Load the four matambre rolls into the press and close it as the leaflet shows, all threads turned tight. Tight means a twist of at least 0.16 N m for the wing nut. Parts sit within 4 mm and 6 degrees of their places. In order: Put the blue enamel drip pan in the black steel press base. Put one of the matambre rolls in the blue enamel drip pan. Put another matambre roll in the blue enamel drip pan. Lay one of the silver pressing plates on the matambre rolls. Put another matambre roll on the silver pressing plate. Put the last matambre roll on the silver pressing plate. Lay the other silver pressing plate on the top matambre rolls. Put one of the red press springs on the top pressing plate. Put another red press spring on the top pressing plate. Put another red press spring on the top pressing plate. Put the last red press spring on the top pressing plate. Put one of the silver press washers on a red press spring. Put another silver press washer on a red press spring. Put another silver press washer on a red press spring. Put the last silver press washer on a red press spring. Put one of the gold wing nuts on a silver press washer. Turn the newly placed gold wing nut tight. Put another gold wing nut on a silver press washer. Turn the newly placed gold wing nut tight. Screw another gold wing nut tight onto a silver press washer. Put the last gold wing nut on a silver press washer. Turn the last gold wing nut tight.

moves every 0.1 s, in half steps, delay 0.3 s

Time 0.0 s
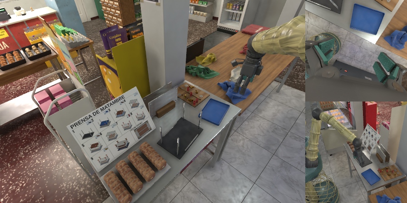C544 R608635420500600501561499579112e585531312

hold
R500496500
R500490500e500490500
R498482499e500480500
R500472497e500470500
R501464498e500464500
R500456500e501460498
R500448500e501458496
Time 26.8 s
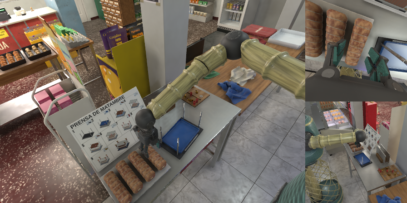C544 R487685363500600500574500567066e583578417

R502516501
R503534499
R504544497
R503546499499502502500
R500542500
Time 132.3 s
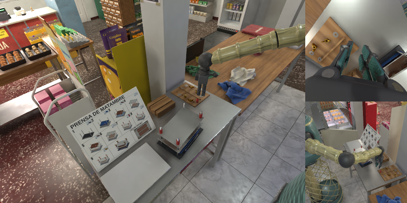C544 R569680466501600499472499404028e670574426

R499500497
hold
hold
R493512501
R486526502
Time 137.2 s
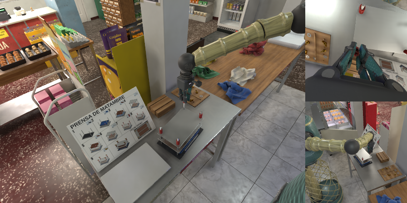C544 R536658428500600500426500432012e650559427

R498510499
R500510500
R500510500
R500510500
R499508497
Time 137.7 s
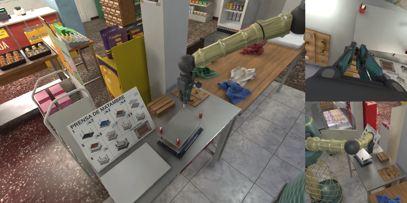C544 R537660428500600500426500432012e649560427

R499508497
R498510499
R500510500
R500510500
R498510499
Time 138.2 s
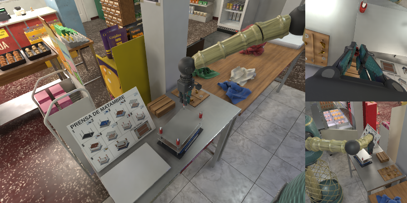C544 R537663428500600500426500432012e648561428

R499510497
R501508498
R501508498
R500510500
R498510499
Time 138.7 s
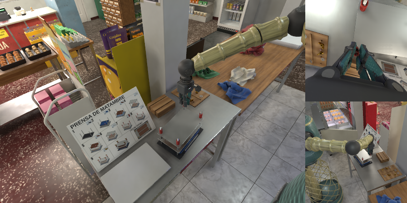C544 R537666428500600500426500432012e648562428

R498510499
R501510498
R501510498
R500510500
R500510500
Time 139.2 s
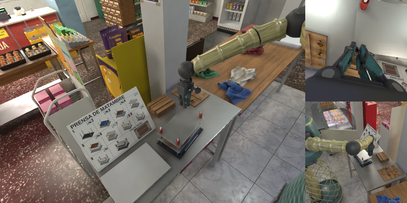C544 R536669428500600500426500432012e647563428

R499510497
R499508497
R500504500
hold
hold
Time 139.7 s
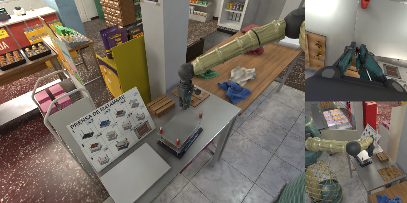C544 R536672428500600500426500432012e646564428

hold
R499500497500500500515
hold
hold
R500500500
R500486500500498500500
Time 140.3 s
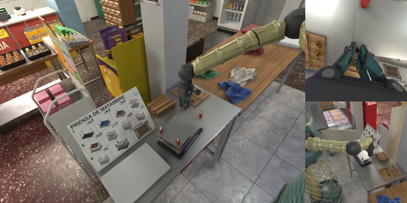C544 R537672428500600500426500432026e646564428

R500464500500496500500
R500438504498488499500
R501420516496476498500
R503430538497468496503e518482496
R507460562497466496500
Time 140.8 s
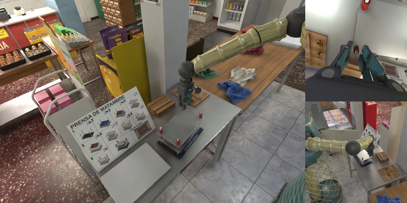C544 R537665428500600500430500429027e648561428

R510494577497464496500
R510516581497464496500
R509526579499464497500
R509526574499464497500
R511526571500462496500
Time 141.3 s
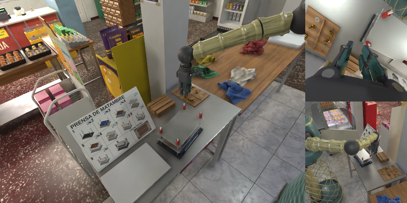C544 R539657445504600497456499410028e650561427

R509526570502462496500
R509528570502464496500
R509528570502464496500
R509526570502464496500
R509526570502464496500
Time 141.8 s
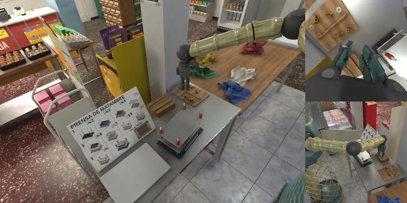C544 R542664466508600498490499401030e644566429

R508526572502462496500
R508530572502462496500
R508530572504464497500
R510532573504464497500
R511532575504462497500
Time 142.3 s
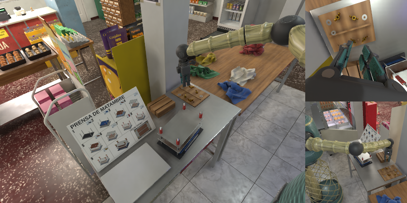C544 R545672486512599502525499403030e637573429

R509538579504462497500
R510544581504464497500
R509550579506466496500
R509550563505472498500
R503548533504484500500
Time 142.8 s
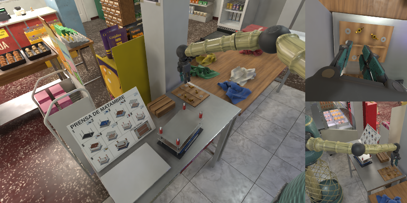C544 R548682507513599507557499418030e626583429

R501536512503492499500
hold
hold
R497498496
hold
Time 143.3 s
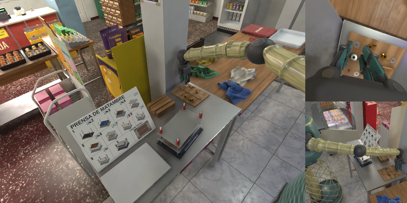C544 R549693516513599511568499427030e619593428

hold
R494502490508500493500
R489508481514500485500
R487518478515500483500
R489530481514502485500
